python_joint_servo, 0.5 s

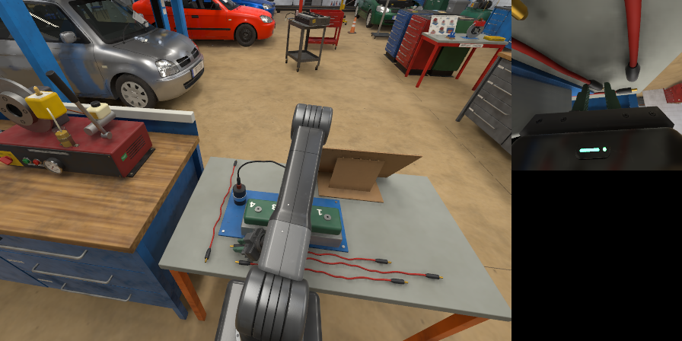R joints 9 74 114 104 51 -10, 347 142 11, 21 73 -65, -96 28 0, 27. Torso joints 541. Base. Camera -85 12 802, 74 11 -67, 14 -99 0
arm.servo_j([0.149, 1.294, 1.984, 1.821, 0.885, -0.177])
arm.gripper.move(0.027)
torso.move(0.541)
base.move(0.000, 0.000, 0.000)

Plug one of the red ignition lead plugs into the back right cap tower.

arm.servo_j([0.150, 1.301, 1.979, 1.822, 0.886, -0.179])
arm.gripper.move(0.000)
base.move(0.000, 0.000, 0.001)
